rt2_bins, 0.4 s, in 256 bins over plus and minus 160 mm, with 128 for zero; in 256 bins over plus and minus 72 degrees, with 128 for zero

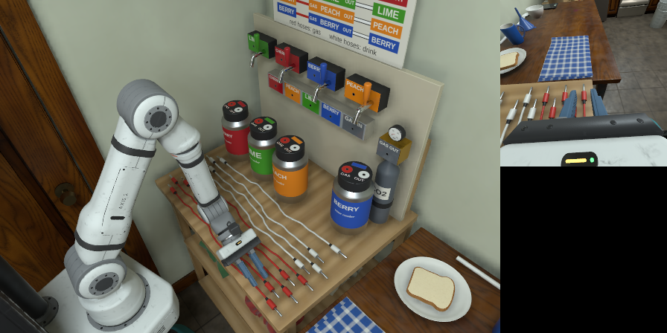R 307 -278 96, -24 -78 -58, -96 30 0, 26. Base. Camera -83 -614 966, 57 47 -67, 56 -82 -9

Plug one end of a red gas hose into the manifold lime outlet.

0 127 126 91 128 128 128 195 128 128 128
